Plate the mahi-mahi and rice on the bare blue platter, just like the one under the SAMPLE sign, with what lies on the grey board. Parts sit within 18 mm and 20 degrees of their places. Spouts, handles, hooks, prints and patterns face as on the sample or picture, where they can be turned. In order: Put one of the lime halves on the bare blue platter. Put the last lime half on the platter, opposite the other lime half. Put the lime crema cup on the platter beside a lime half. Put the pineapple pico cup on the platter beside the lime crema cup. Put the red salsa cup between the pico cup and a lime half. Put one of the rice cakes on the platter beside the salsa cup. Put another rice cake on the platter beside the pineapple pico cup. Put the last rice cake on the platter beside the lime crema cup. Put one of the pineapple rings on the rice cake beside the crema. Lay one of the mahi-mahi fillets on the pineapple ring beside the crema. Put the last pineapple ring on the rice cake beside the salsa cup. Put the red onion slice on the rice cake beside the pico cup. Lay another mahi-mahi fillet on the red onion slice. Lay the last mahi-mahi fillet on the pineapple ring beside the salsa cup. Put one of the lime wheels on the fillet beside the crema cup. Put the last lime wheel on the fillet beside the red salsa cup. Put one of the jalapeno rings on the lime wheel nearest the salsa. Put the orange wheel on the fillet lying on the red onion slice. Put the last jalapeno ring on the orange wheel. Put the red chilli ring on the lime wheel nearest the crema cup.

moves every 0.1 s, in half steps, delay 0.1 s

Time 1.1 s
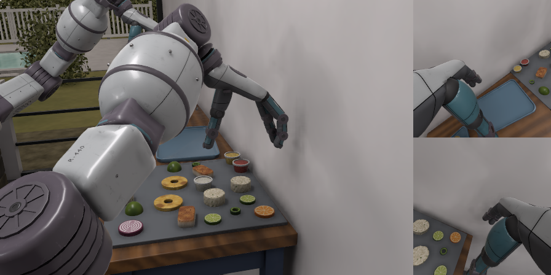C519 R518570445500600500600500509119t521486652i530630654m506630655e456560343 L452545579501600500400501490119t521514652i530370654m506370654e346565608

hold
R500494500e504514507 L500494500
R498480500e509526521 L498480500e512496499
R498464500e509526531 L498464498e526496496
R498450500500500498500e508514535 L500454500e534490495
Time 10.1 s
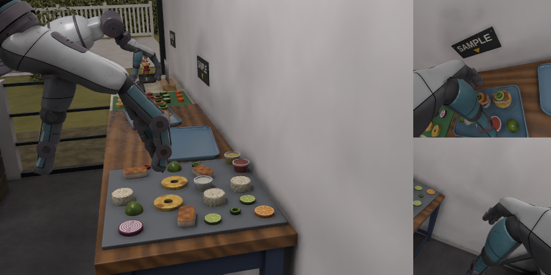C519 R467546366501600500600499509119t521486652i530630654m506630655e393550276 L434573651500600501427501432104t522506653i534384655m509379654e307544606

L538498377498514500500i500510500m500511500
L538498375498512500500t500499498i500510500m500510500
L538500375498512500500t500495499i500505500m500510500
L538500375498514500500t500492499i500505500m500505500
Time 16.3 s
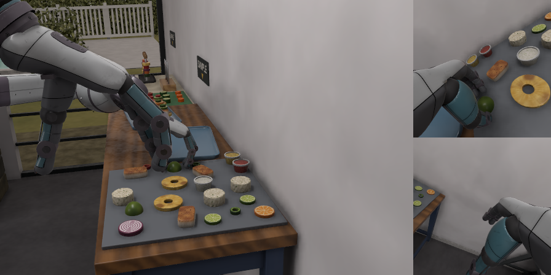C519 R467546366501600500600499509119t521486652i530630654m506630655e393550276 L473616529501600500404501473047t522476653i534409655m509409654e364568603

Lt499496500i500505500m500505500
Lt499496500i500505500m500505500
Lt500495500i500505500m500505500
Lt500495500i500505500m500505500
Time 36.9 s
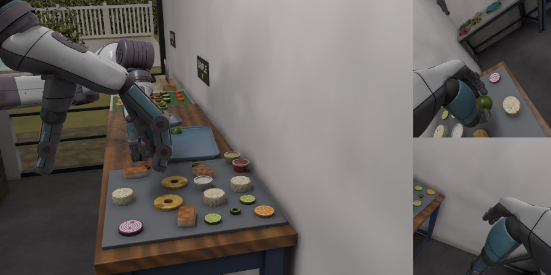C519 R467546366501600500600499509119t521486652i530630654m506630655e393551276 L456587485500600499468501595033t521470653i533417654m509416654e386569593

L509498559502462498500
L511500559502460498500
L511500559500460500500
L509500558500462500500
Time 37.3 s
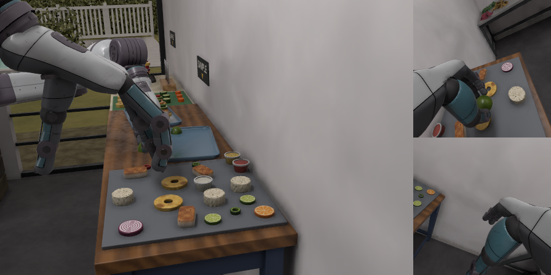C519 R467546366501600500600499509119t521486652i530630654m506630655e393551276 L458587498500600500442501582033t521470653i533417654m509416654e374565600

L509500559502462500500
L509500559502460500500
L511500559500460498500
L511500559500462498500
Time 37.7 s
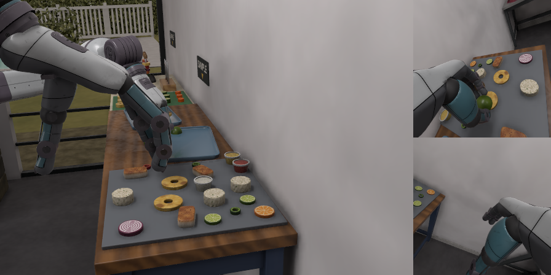C519 R467546366501600500600499509119t521486652i530630654m506630655e393551276 L460587510500600500421500562033t521470653i533417654m509416654e363562604

L509500559502462500500
L509500558502460500500
L509500558502460500500e471484506
L511500559502462500500e469484509
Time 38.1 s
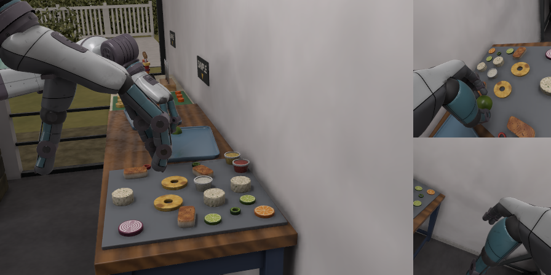C519 R467546366501600500600499509119t521486652i530630654m506630655e393551276 L462587523501600499407501536033t521470653i533417654m509416654e355560606

L511500559502462500500
L509500559500462500500
L509500558500460500500
L511504559502460500500
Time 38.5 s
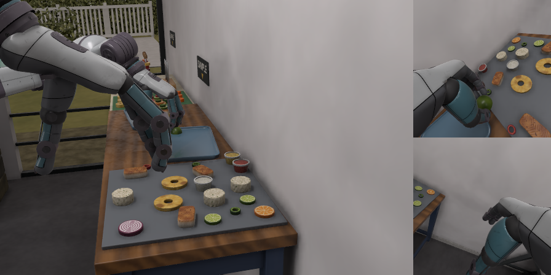C519 R467546366501600500600499509119t521486652i530630654m506630655e393551276 L464587536500600499400500509033t521470653i533417654m509416654e349557607

L510508557502462500500
L510512557502462500500
L510520555502460500500
L509530549502460500500
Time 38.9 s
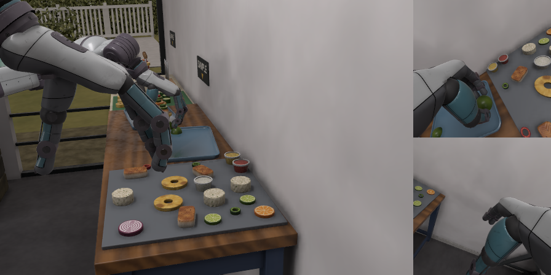C519 R467546366501600500600499509119t521486652i530630654m506630655e393551276 L466589548501600499402500480033t521470653i533417654m509416654e347557607

L507540541502462500500
L506546536502462500500
L504552528502460502500
L504556518502462502500
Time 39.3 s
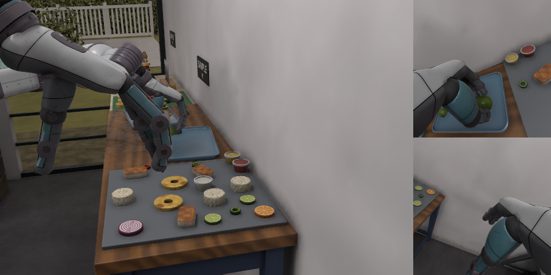C519 R467546366501600500600499509119t521486652i530630654m506630655e393551276 L468597557501600500412501452033t521470653i533417654m509416654e347559607

L502554510502470500500e520512496
L501548504502478500500
L500538500502488500500
L500532500
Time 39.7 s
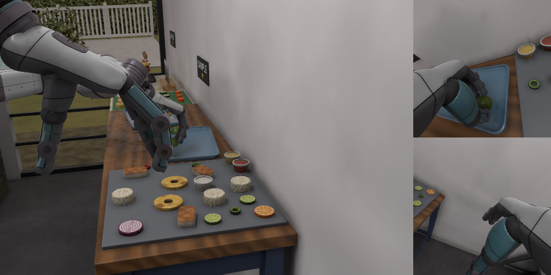C519 R467546366501600500600499509119t521486652i530630654m506630655e393551276 L468608559501600500424501436033t521470653i533417654m509416654e351562606

L500522500
L500512500
L500506500
hold
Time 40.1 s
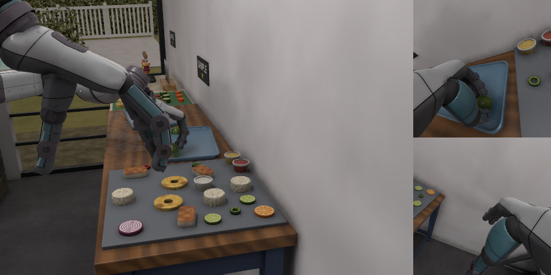C519 R467546366501600500600499509119t521486652i530630654m506630655e393551276 L468612559501600501424501435033t521470653i533417654m509416654e352563606

hold
hold
L500508500
L500514498
L500516498
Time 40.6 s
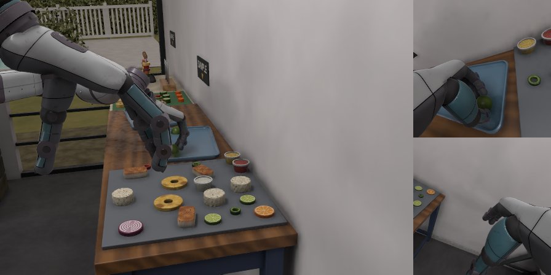C519 R467546366501600500600499509119t521486652i530630654m506630655e393551276 L468613559501600501424501435033t521470653i533417654m509416654e351564606

L502512500t501498500i500501500
L502508500t500499500m500501500
L500504500t500501500i500499500m500499500
hold
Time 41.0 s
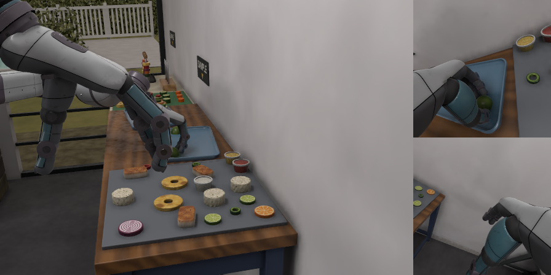C519 R467546366501600500600499509119t521486652i530630654m506630655e393551276 L468616559501600501424501435034t521470653i534417654m509416654e352564606

Lt500501500i500499500m500499500
Lt500502500i500496500m500497500
Lt500504500i500493500m500495500
Lm500495500
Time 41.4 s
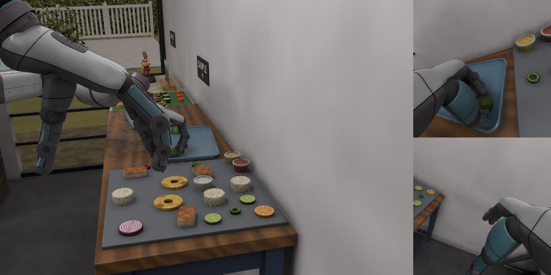C519 R467546366501600500600499509119t521486652i530630654m506630655e393551276 L468616559501600501424501435038t521472653i534414654m509413654e351564606

L500496500t500502500i500498500m500498500
L500488500t500504500i500496500m500496500
L500474500t500507500i500493500m500493500
L500458500t500508500i500492500m500492500
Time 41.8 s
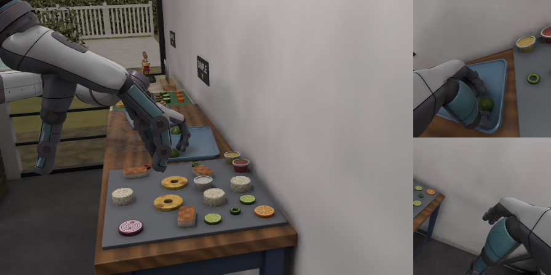C519 R467546366501600500600499509119t521486652i530630654m506630655e393551276 L468614559501600501424501435048t521476653i534408654m509408654e352564606

L502442498
L504428491498502502500i500497500
L511418477498506502500
L520418459500508500500e549490489
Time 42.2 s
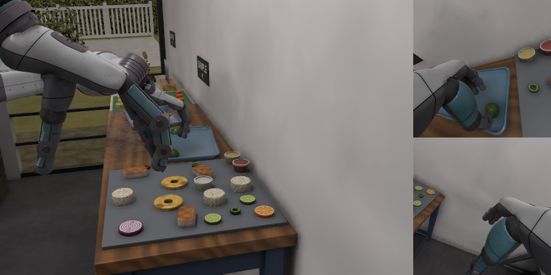C519 R467546366501600500600499509119t521486652i530630654m506630655e393551276 L469601558500600500423500436061t521483653i534401654m509401654e353563606

L527430439502510500500e568496483
L534450421500510500500e583504476
L539472409500510500500e590510470
L543488405500510500500
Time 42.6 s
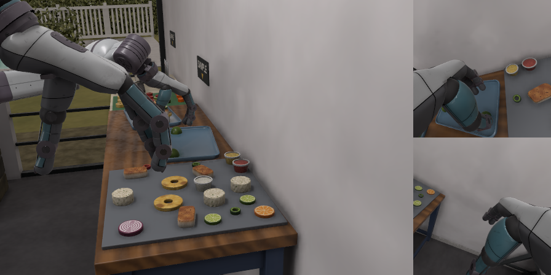C519 R467546366501600500600499509119t521486652i530630654m506630655e393550276 L475588544501600500419501441062t521483653i534401654m509401654e366562603

L543498405500510500500
L540500403500510500500
L540500403500510500500e586510452
L540502403500510500500e581506451
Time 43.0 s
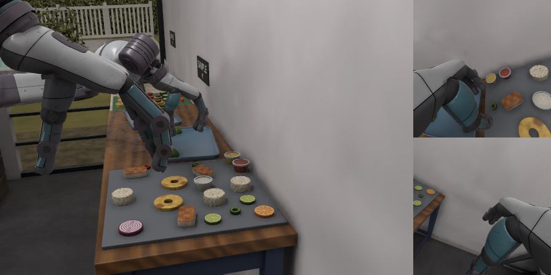C519 R467546366501600500600499509119t521486652i530630654m506630655e393550276 L484587523500600500415500448062t521483653i534401654m509401654e386565594

L541508405500510500500e579508448
L539518407500512500500
L536534414500510500500
L530552430500508498500
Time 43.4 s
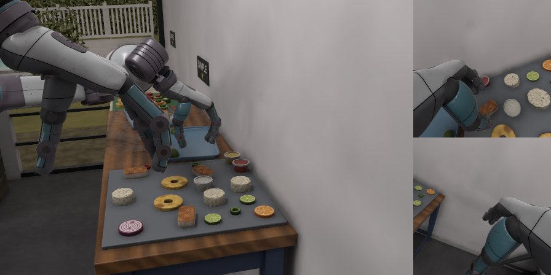C519 R467546366501600500600499509119t521486652i530630654m506630655e393551276 L492589503500600501411500455062t521483653i534401654m509401654e403567583

L520564451
L510562473e507526486
L504552489e497520497
L501538496e494514501
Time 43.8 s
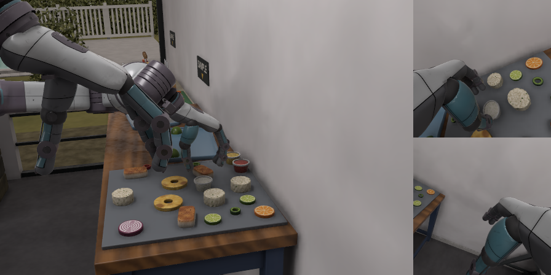C519 R467546366501600500600499509119t521486652i530630654m506630655e393550276 L496602494500600501410501457062t521483653i534401654m509401654e410574576

L500526498
hold
hold
hold
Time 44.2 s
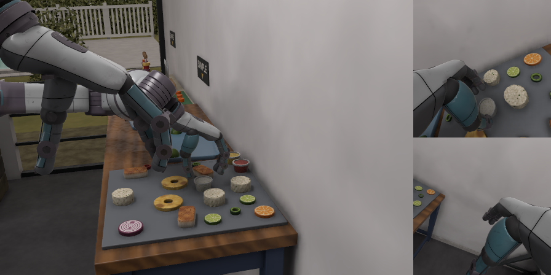C519 R467546366501600500600499509119t521486652i530630654m506630655e393550276 L496606493501600500410501457062t521483653i534401654m509401654e409576576

hold
L499510504
L499520504
L501528504
L500528502t500497500i500502500m500501500
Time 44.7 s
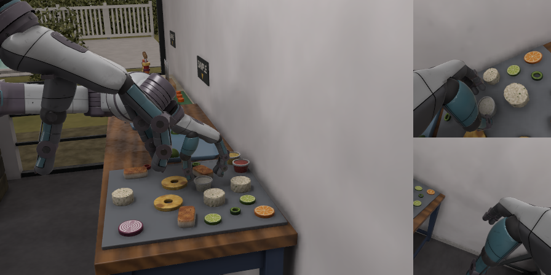C519 R467546366501600500600499509119t521486652i530630654m506630655e393550276 L496609494501600500410501457062t521483653i534401654m509401654e408577576

L500524500t500495500i500505500m500505500
L500514500t500498500i500501500m500501500
Lt501496500i500501500m500501500
Li500501500m500501500
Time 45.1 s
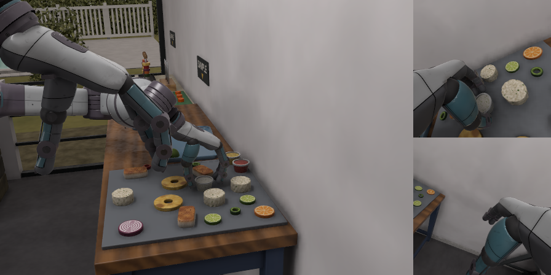C519 R467546366501600500600499509119t521486652i530630654m506630655e393550276 L496613494501600500410501457056t521480653i534403654m509403654e407579576

Lt500497500
Lt500499500i500502500m500502500
Lt500496500i500505500m500505500
hold
Li500505500m500504500
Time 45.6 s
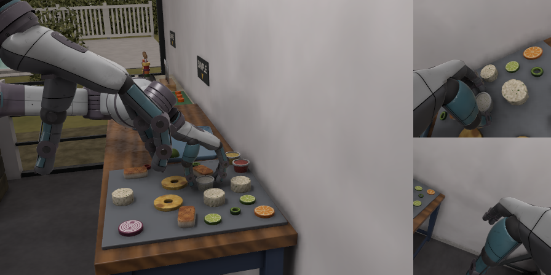C519 R467546366501600500600499509119t521486652i530630654m506630655e393550276 L496613494501600500410501457050t522476653i534406654m509406654e407579576

Lt500497500i500504500m500504500
Lt500502500i500499500m500505500
Lt500499500i500501500m500500499
Lt500496500m500499500
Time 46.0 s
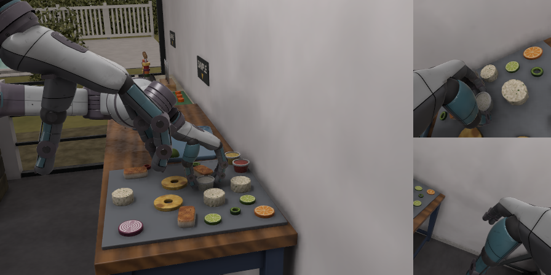C519 R467546366501600500600499509119t521486652i530630654m506630655e393550276 L496613494501600500410501457044t522475653i534410655m509411655e407579576

L500494500i500502500m500499500
L500486500m500501500
L500472498i500503499m500503499
L500464498t500496499
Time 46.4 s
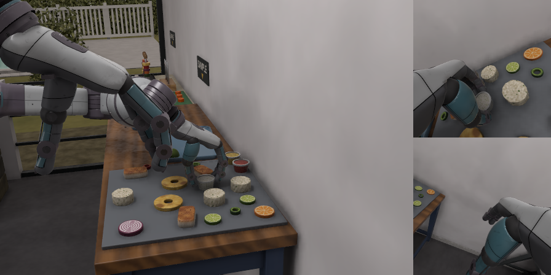C519 R467546366501600500600499509119t521486652i530630654m506630655e393550276 L496612494501600500410501457044t522474654i534410655m509409654e407579576

L500460500i500503500e508476500
L500464500
L500478500
hold
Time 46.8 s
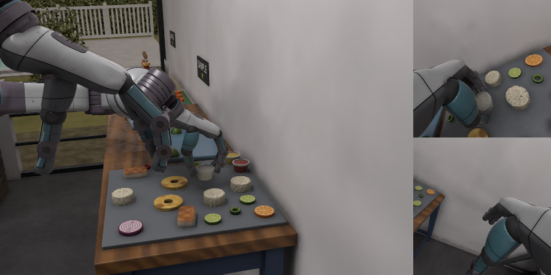C519 R467546366501600500600499509119t521486652i530630654m506630655e393551276 L496604494501600500410501457043t522474653i534411655m509410654e409575576

hold
L500486502
L499468504
L495450515
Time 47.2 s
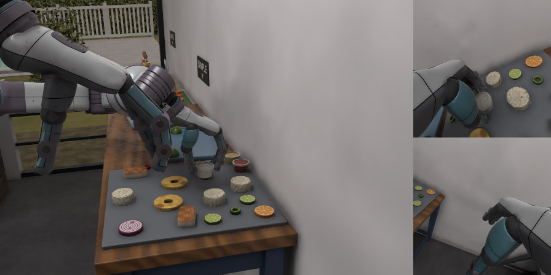C519 R467546366501600500600499509119t521486652i530630654m506630655e393551276 L496602494501600500410501457043t522474653i534411655m509410654e409574576

L492442528
L486444556e470468531
L480452584500500502500e447468548
L473468608e420474565
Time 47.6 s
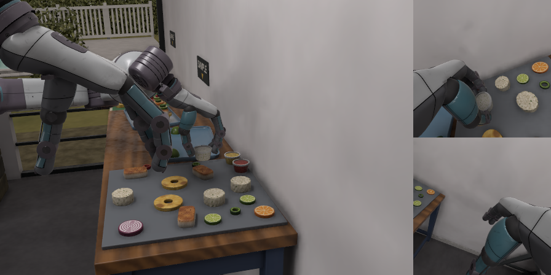C519 R467546366501600500600499509119t521486652i530630654m506630655e393551276 L494591500501600500410501457043t522474653i534411655m509410654e406569580

L467484620e406484566
L466496626e394488566
L468500626e391486561
L468500626e393484552
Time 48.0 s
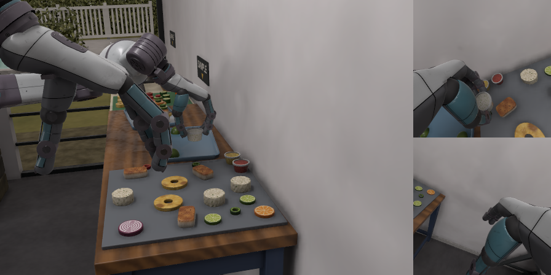C519 R467546366501600500600499509119t521486652i530630654m506630655e393550276 L488587525500600501410501457043t521474653i534411655m509410654e387565593

L466500624e391482546
L466500624e392478540
L466500626
L466500626
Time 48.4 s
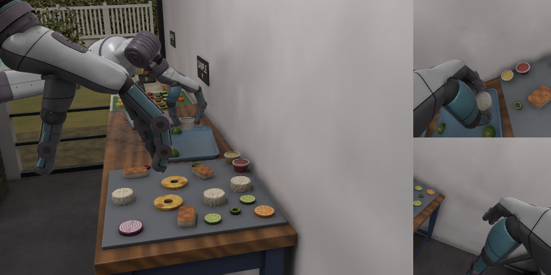C519 R467546366501600500600499509119t521486652i530630654m506630655e393550276 L481587552500600501410501457043t521474653i534411655m509410654e364561603

L468500626
L468500624
L468504624
L467520622
